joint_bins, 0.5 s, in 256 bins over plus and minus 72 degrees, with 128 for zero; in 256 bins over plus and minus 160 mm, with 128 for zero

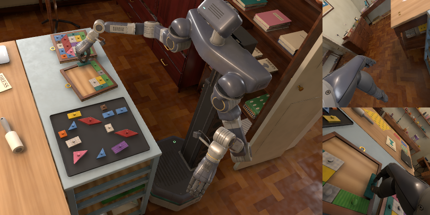R joints 85 67 -78 63 85 -57 -35, 478 -570 62, 0 0 -100, 100 8 0, 3, tips 17 34 124, 16 58 125, 7 45 64, -10 42 57, -22 41 52. L joints 106 38 -61 132 39 -104 16, 310 419 170, 0 0 -100, -87 -50 0, 96, tips 15 12 123, 21 -106 124, 4 -106 125, -13 -107 122, -28 -104 102. Torso joints 617. Base. Camera 848 786 1296, -39 -52 -75, -88 46 14

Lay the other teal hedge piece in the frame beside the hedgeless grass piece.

126 125 129 123 129 129 120 1 128 128 128 128 128 128 128 128 128 128 128 128 128 128 128 128 128 128 128 128 128 128 255 128 128 128 128 128 128 128 128 128 128 128 128 128 128 128 128 128 128 128
